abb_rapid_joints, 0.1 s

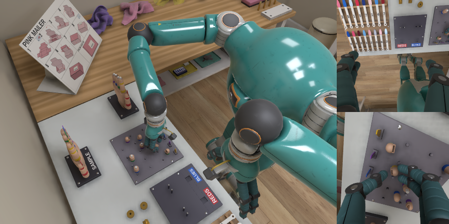R joints 106 48 -80 106 -93 83 -129, 458 -62 33, 0 -2 -100, 86 51 -1, 19, tips 0 -19 145, 12 17 146, -12 17 147. L joints 127 87 -67 113 -61 107 -30, 411 254 302, 0 0 -100, 0 -100 0, 126, tips 0 75 145, 12 -74 147, -12 -74 147. Torso joints 401. Base. Camera 641 397 851, -28 -55 -79, -90 44 1
T_ROB_R: MoveAbsJ [105.7,48.0,-80.3,106.4,-92.7,82.9,-128.7], vmax, fine, tool0;
T_ROB_R: g_MoveTo 18.7;
T_ROB_R: Set_thumb [0.0,-18.6,145.3];
T_ROB_R: Set_index [11.5,17.3,146.5];
T_ROB_R: Set_middle [-11.5,17.2,146.7];
T_ROB_L: MoveAbsJ [126.5,86.5,-67.2,112.5,-61.2,106.6,-29.9], vmax, fine, tool0;
T_ROB_L: g_MoveTo 126.1;
T_ROB_L: Set_thumb [0.0,75.1,145.4];
T_ROB_L: Set_index [11.5,-74.0,146.6];
T_ROB_L: Set_middle [-11.5,-74.0,146.6];
Set_torso [401.0];
Set_base [0.0,0.0,0.0];

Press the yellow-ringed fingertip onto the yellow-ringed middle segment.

T_ROB_R: MoveAbsJ [104.9,47.6,-80.7,106.0,-93.7,82.2,-128.8], vmax, fine, tool0;
T_ROB_R: Set_thumb [0.0,-18.4,144.8];
T_ROB_R: Set_index [11.5,17.6,146.6];
T_ROB_R: Set_middle [-11.5,17.1,146.4];
Set_base [0.1,-0.1,0.0];
